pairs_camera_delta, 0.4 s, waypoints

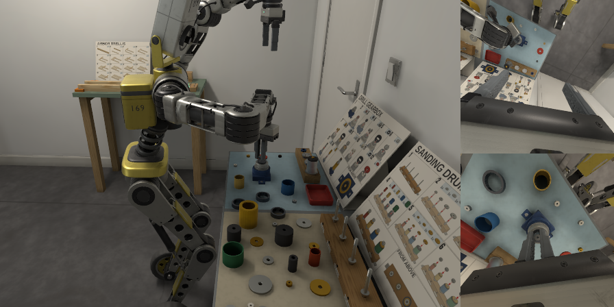R 107 7 1196, -1 90 43, -84 -24 48, 12. L 139 -382 1180, 0 90 43, -15 -42 89, 110. Base. Camera 613, 0 -90 -43

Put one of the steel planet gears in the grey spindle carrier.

R: position x=+0 y=+12 z=+6 grip=-11 | base forward=+0 left=+0 turn_left=+0.0
